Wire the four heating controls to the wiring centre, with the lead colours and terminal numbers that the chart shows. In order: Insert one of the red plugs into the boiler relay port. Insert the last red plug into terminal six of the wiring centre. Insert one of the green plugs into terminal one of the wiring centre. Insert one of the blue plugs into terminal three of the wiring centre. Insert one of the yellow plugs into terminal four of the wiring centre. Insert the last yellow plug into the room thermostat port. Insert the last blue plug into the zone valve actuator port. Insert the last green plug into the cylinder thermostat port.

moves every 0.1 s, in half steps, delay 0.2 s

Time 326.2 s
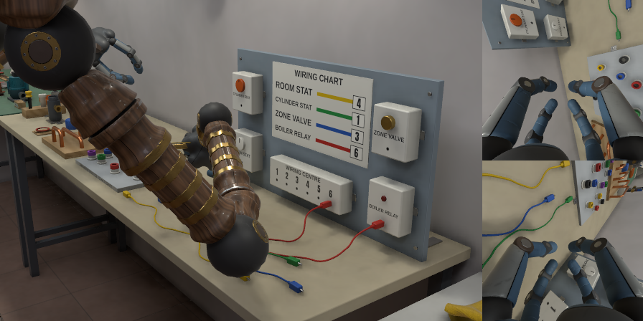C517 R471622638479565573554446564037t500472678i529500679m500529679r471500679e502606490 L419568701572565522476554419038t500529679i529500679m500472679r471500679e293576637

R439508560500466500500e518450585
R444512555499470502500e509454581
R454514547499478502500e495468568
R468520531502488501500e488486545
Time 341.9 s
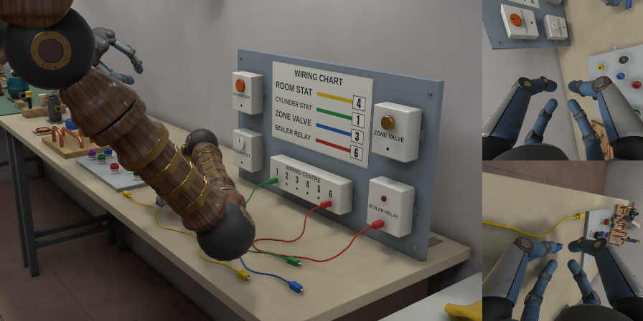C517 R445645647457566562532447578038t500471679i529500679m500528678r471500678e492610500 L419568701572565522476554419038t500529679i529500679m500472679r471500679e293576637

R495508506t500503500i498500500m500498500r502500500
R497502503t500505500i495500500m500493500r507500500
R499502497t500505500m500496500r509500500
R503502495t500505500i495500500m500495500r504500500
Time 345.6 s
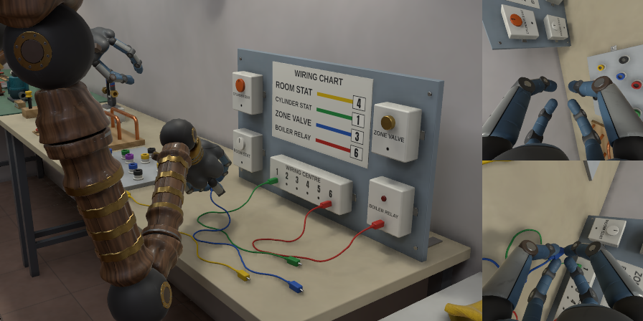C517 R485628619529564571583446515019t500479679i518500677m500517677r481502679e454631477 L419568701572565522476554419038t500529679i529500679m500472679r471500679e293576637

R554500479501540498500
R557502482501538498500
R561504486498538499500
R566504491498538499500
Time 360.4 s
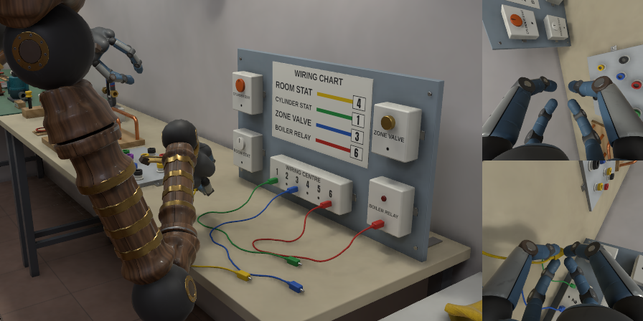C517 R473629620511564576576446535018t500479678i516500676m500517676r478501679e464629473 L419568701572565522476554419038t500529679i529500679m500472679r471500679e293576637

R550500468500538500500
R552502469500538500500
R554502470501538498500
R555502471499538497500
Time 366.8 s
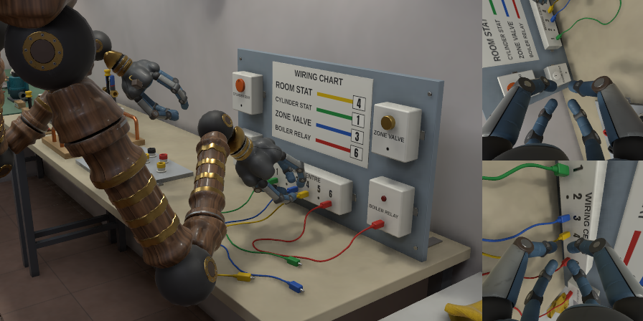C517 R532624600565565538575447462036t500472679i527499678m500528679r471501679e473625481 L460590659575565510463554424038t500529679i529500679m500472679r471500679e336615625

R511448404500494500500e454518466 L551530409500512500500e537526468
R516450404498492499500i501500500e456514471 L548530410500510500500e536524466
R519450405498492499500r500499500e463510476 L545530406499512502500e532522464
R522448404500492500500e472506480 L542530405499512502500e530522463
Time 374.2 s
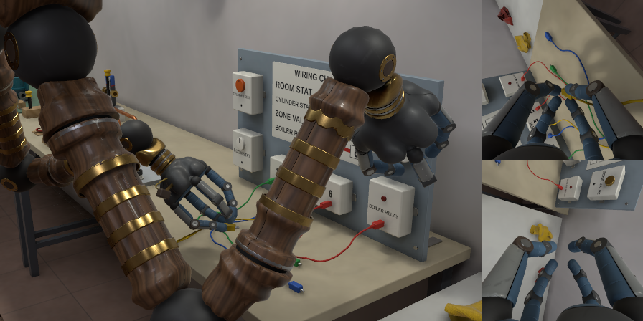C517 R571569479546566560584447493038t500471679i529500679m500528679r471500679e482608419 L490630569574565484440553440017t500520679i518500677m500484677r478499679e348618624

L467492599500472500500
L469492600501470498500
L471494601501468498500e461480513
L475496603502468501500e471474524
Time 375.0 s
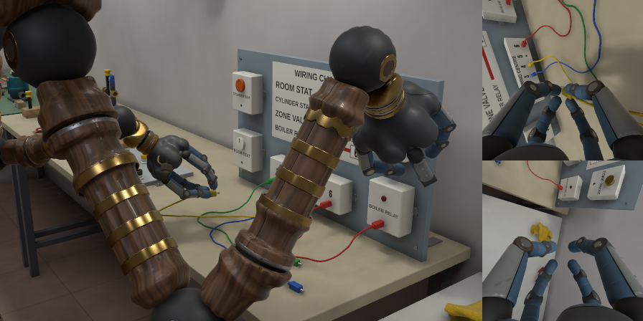C517 R571569479546566560584447493038t500471679i529500679m500528679r471500679e482608419 L479628614574565517471554421017t500520679i518500677m500484677r478499679e329608632

L490498603501468498500e502516481
L495500601500470500500
L504502601502472501500
L512504603503474499500
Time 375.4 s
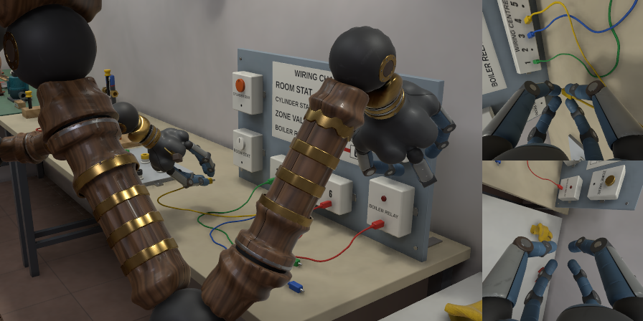C517 R571568479546566560584447493038t500471679i529500679m500528679r471500679e482608419 L476628638568565534491553416017t500520679i518500677m500484677r478499679e329610629

L524504597501476498500
L531504589501480498500
L537504572503488499500e558514498
L539504558e550506506
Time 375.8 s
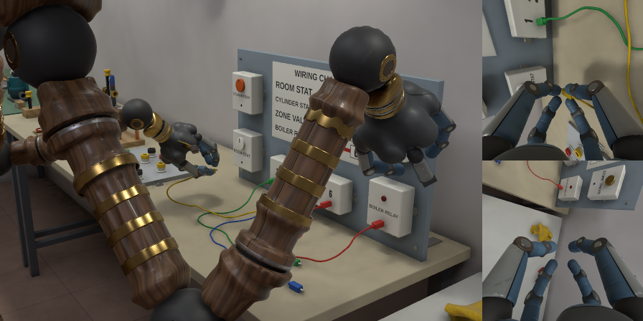C517 R571569479546566560584447493038t500471679i529500679m500528679r471500679e482608419 L480629660561565546507553415017t500520679i518500677m500484677r478499679e339613628

L534502540e540498514
L529502524
L516500512
hold
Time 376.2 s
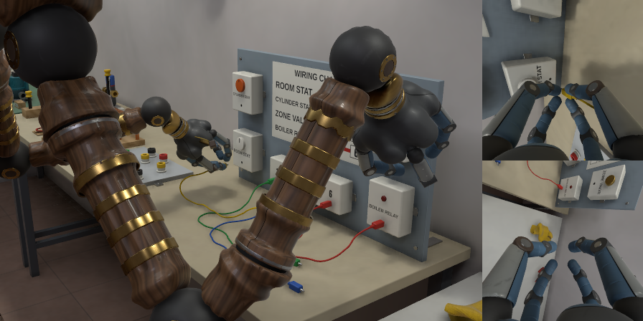C517 R571569479546566560584447493038t500471679i529500679m500528679r471500679e482608419 L488630672559565548510554416017t500520679i518500677m500484677r478499679e347614630

L498498499500500500500
hold
hold
L507500503
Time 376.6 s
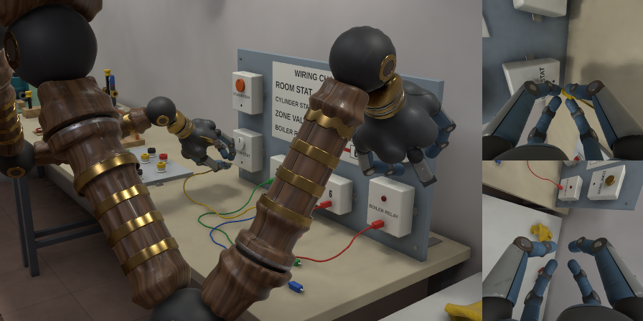C517 R571569479546566560584447493038t500471679i529500679m500528679r471500679e482608419 L489630673559565548510554416017t500520679i518500677m500484677r478499679e348613631

L517500506501500498500
L522500510
L523500513503502499500
L519498511
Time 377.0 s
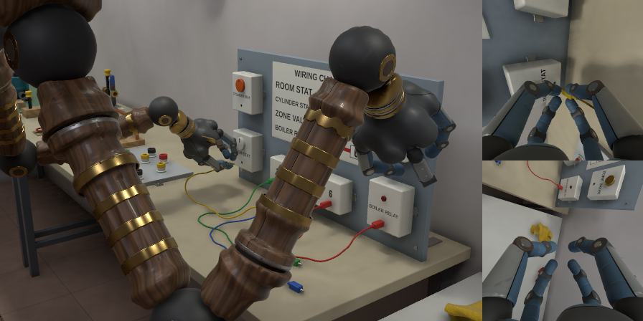C517 R571569479546566560584447493038t500471679i529500679m500528679r471500679e482608419 L492630674559564549510554416017t500520679i518500677m500484677r478499679e351613632

L511498509
L507498508e509492513
L506498507
hold
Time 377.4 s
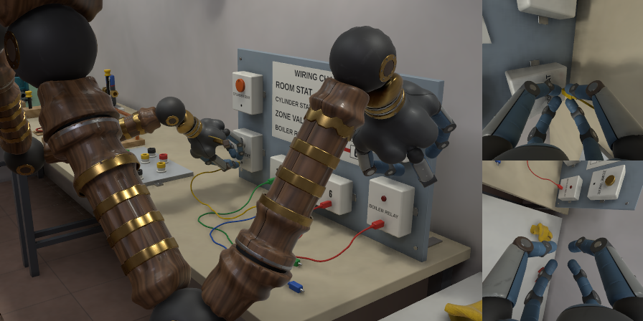C517 R571569479546566560584447493038t500471679i529500679m500528679r471500679e482608419 L496630676560564549510555417017t500520679i518500677m500484677r478499679e354612634

hold
L499500502
hold
Lt500495497i498500499m500502499r506503497
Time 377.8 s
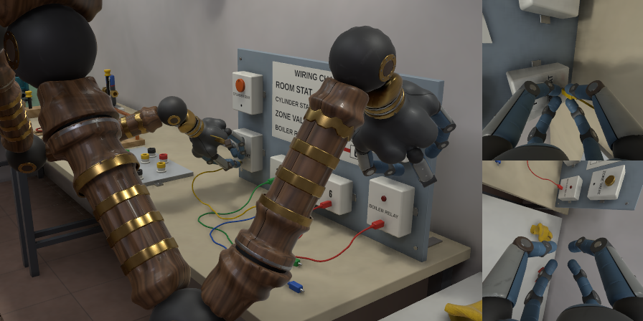C517 R571569479546566560584447493038t500471679i529500679m500528679r471500679e482608419 L497630677560564549510555417017t500520679i518500677m500484677r478499679e354612635

L499502502t500490494i490500495m500510495r514503493
Lt500484491i482500490m500518489r523503487
L499502502t500483490i481500488m500519488r527504484
L500502504m501515490r526507484
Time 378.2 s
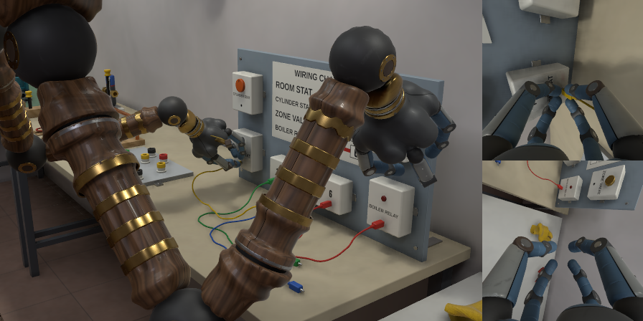C517 R571569479546566560584447493038t500471679i529500679m500528679r471500679e482608419 L497630677560564549510555417009t500518677i512500674m500489674r479498678e354612634

L502504505i488497492m503512492r524509485
L506504507t500484489i485497489m503515489r528510482
L506504507t500480487i480497485m503520485r533509477
L507504508t500479486i479497484m503521484r534509476
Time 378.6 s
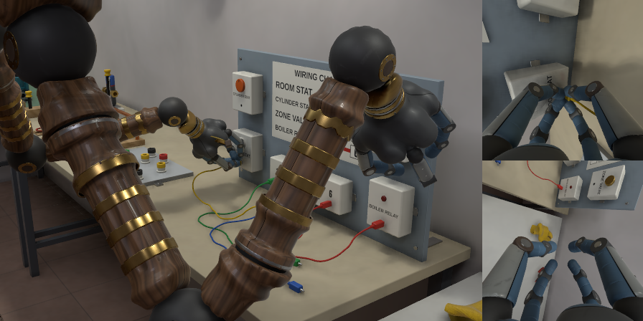C517 R571568479546566560584447493038t500471679i529500679m500528679r471500679e482608419 L497631677560564549510555417003t500516677i508503672m497493672r480495678e355612635

L507504508t500478485i478497483m503522482r536510474
L507506508m503523482
L507506508i478497483
L508506510t500477484i478497482r537510473
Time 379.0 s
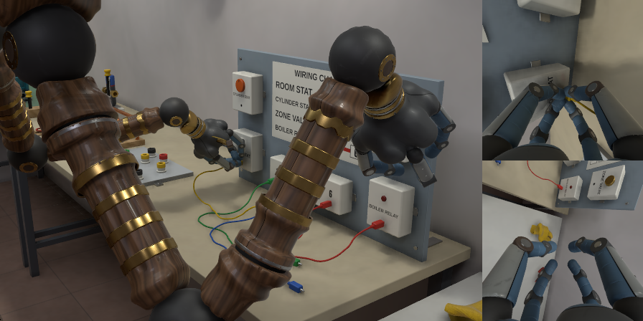C517 R571569479546566560584447493038t500471679i529500679m500528679r471500679e482608419 L498631678560564549510555417002t500515676i507503671m497494671r481495677e356611635

L508508510
L510508511i477497482m503523482r538504472
Li477497481m503523481
Lt500476484i476497481m503524481r538504471
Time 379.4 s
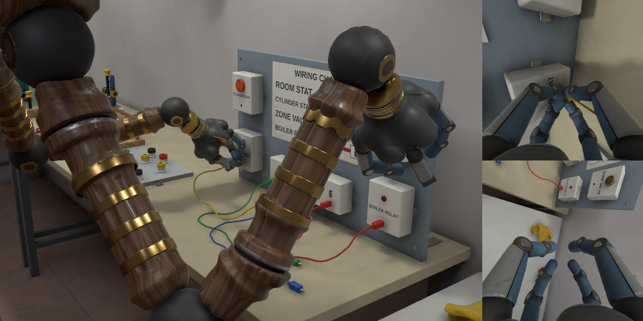C517 R570568478546566560584447493038t500471679i529500679m500528679r471500679e482608419 L499631678560564549510555417002t500515676i507503671m497494671r481496677e356611635

Lt500476483r538505471
Li476497480m503524481
hold
L510508511
L508508510t500481488i481498486m503519486r531504479
L502506505t500493496i493499495m501507495r511502494
L496502498t500501500i501500500m500499500r499500500
L495502497t500501500i501500500m500499500e496500500
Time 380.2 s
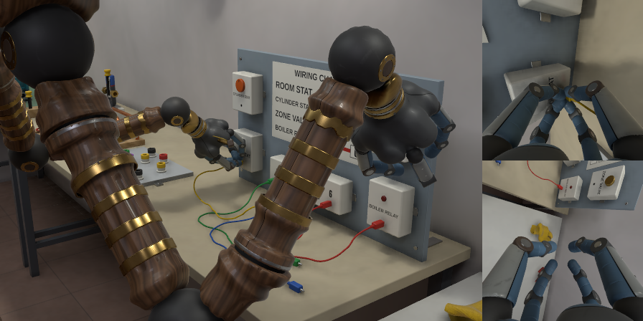C517 R571568478546566560584447493038t500471679i529500679m500528679r471500679e482608419 L499631678560564549510555417002t500515676i507503671m497494670r481494677e356611635

L495502497t500502500i501500500m500499500r499501500
L491500496t500502500i501500500m500498500r499502500
L488500492t500506500i507499501m500492502r494503500
L484496488t500510501i513498504m502485505r492505500
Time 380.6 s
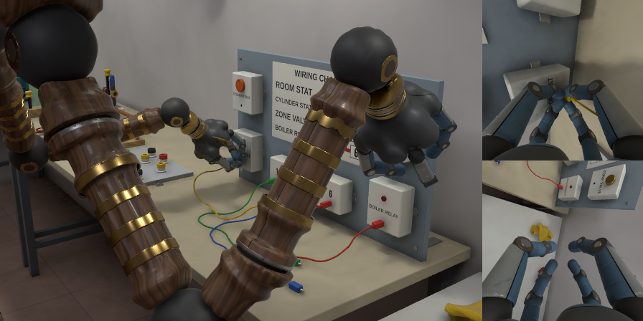C517 R571569479546566560584447493038t500471679i529500679m500528679r471500679e482608419 L498631678560564549510555417007t500518676i510503672m497491671r479493678e355612635

L477492483t500509502i514498506m503485506r492506501
L469486472t500505502i512498505m502488505r496504501
L465480457m501493503r499502501e477508483
L467476434500506500500i504499502m501496502e474506484
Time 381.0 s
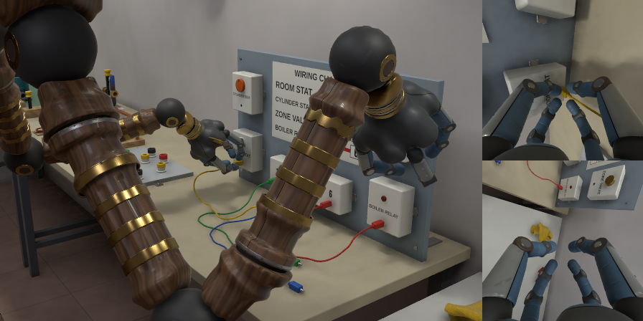C517 R571569479546566560584447493038t500471679i529500679m500528679r471500679e482608419 L494630675560563549510555417031t500528678i522501676m499477676r471499678e351614631

L474476413500512500500i503499501e475504486
L485480403499520502500e478498496
L495484401499528502500e481490509
L502488400499532502500e484486517
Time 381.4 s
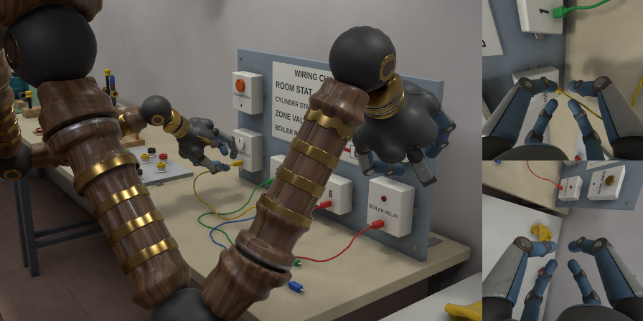C517 R571568479546566560584447493038t500471679i529500679m500528679r471500679e482608419 L488625659563563545504555417037t500529679i528500679m500472679r471500679e345615628

L506490401499536502500m500499500e489482524
L509490405499538502500e495480531
L510492406497538501500e500478533
L512494411497538501500e507476536
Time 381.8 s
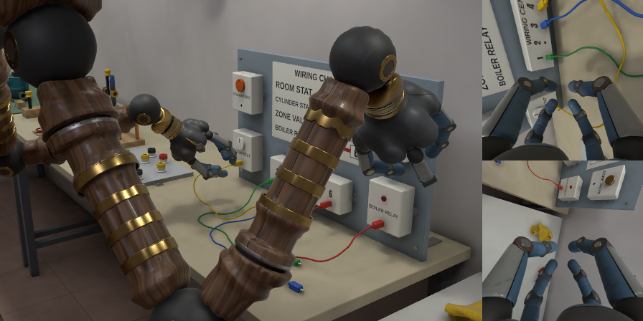C517 R571569479546566560584447493038t500471679i529500679m500528679r471500679e482608419 L490623637572564529484555418038t500529679i529500679m500472679r471500679e342611632

L515494415500538500500e514474537
L517496415500538500500e520472538
L516496417498538499500e527470541
L517498420497538501500e534470542
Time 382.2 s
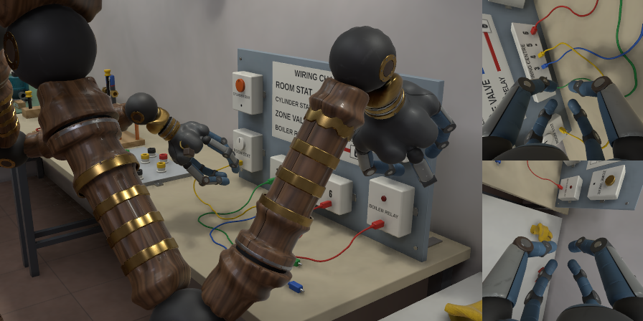C517 R571569479546566560584447493038t500471679i529500679m500528679r471500679e482608419 L493621617576564508462555426038t500529679i529500679m500471679r471500679e344606639

L518498422499538502500e541470541
L521498421500538500500e548468540
L522498420500538500500e555470539
L522498420498538499500e563468536
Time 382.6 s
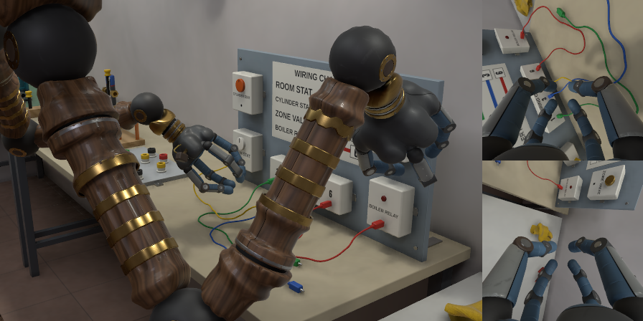C517 R571569479546566560584447493038t500471679i529500679m500528679r471500679e482608419 L497621598575565487442554439038t500529679i529500679m500471679r471500679e353600647

L523500416498536499500e569468532
L526502415500536500500e577470524
L525502412500538500500e586468520
L527506409498536499500e591468513
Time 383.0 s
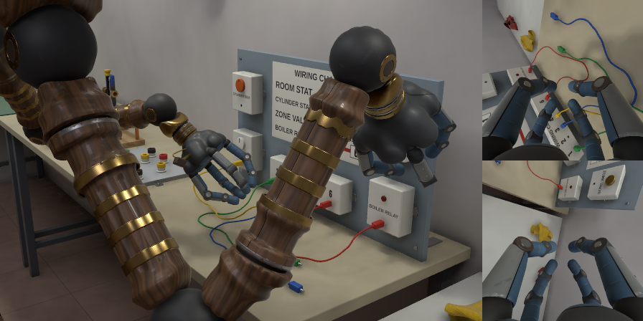C517 R571569479546566560584447493038t500471679i529500679m500528679r471500679e482608419 L503622580568565467428554457038t500529679i529500679m500471679r471500679e368594654

L529508408498536499500e597472505
L529510408500532500500e597478494
L529512414500528500500
L525514426500522500500
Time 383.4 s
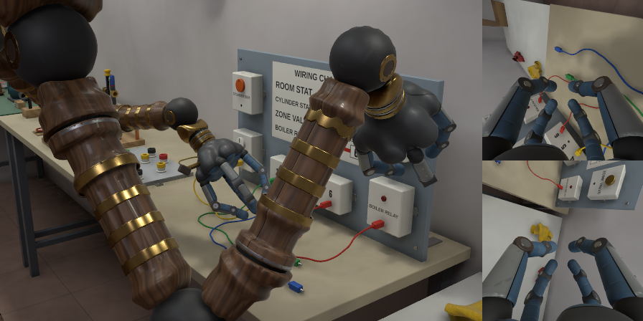C517 R571569479546566560584447493038t500471679i529500679m500528679r471500679e482608419 L509623559557566450418554478038t500529679i529500679m500471679r471500679e388588655

L519518440498516499500
L512520459498510499500
L507520475
L501512487
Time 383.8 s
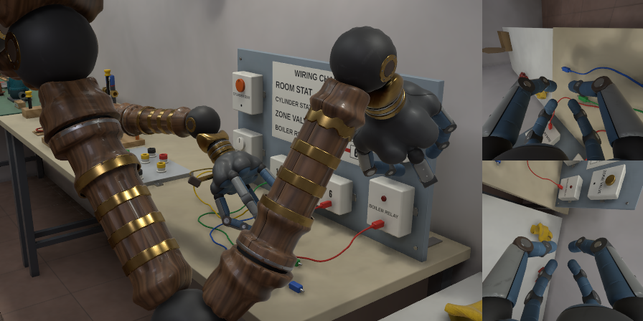C517 R571569478546566560584447493038t500471679i529500679m500528679r471500679e482608419 L515627543548566442416553491038t500529679i529500679m500471679r471500679e401588650

hold
hold
hold
L509516486
